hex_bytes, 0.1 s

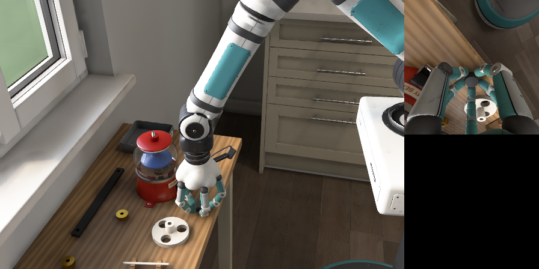R -33 784 818, 0 100 0, -33 0 -94, 29, tips 0 -24 146, 22 -8 145, 13 18 145, -13 18 144, -21 -6 145. Base. Camera 801, -2 57 82, 100 4 0

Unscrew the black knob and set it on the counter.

800800800800800800B388008008008107FE809800800800800800800800800800800800800
